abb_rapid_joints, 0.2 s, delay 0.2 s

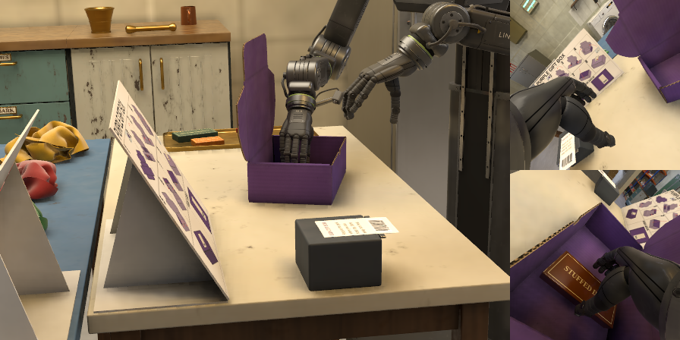R joints 12 22 -45 102 25 -58 -1, 423 -25 37, 0 0 -100, 69 73 0, 67, tips 13 -1 105, 18 79 106, 3 79 105, -11 80 102, -23 79 90. L joints 2 52 -6 118 53 -57 1, 483 282 200, 15 -7 -99, -89 42 -17, 70, tips 12 2 104, 17 -81 105, 3 -81 106, -10 -81 102, -23 -81 89. Torso joints 766. Base. Camera 1402 1439 497, -49 -83 -26, -86 51 -3
T_ROB_R: MoveAbsJ [12.2,22.1,-44.7,102.3,24.5,-58.1,-0.5], vmax, fine, tool0;
T_ROB_R: g_MoveTo 67.3;
T_ROB_R: Set_thumb [12.8,-1.1,104.9];
T_ROB_R: Set_index [17.7,79.0,105.7];
T_ROB_R: Set_middle [3.1,78.6,105.4];
T_ROB_R: Set_ring [-10.8,80.0,102.3];
T_ROB_R: Set_little [-23.0,79.0,90.2];
T_ROB_L: MoveAbsJ [1.9,52.0,-6.2,117.7,53.5,-57.1,0.9], vmax, fine, tool0;
T_ROB_L: g_MoveTo 69.8;
T_ROB_L: Set_thumb [12.3,1.7,104.5];
T_ROB_L: Set_index [17.2,-80.6,105.4];
T_ROB_L: Set_middle [3.3,-80.8,105.6];
T_ROB_L: Set_ring [-10.3,-80.8,102.1];
T_ROB_L: Set_little [-23.2,-81.2,89.3];
Set_torso [766.0];
Set_base [0.0,0.0,0.0];

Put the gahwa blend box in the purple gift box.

T_ROB_R: MoveAbsJ [13.2,28.6,-41.3,119.1,29.1,-70.0,1.9], vmax, fine, tool0;
T_ROB_R: g_MoveTo 76.0;
T_ROB_R: Set_thumb [12.8,-5.1,104.9];
T_ROB_R: Set_index [17.8,84.0,105.7];
T_ROB_R: Set_middle [3.1,83.6,105.4];
T_ROB_R: Set_ring [-10.8,84.0,102.3];
T_ROB_R: Set_little [-23.0,84.0,88.2];
T_ROB_L: MoveAbsJ [1.9,52.1,-6.2,117.8,53.4,-57.1,1.0], vmax, fine, tool0;
T_ROB_L: Set_thumb [12.4,1.6,104.5];
T_ROB_L: Set_index [17.2,-80.8,105.3];
T_ROB_L: Set_middle [3.3,-81.0,105.6];
T_ROB_L: Set_ring [-10.3,-80.6,101.9];
T_ROB_L: Set_little [-23.1,-80.6,89.8];
Set_base [0.1,-0.1,0.0];
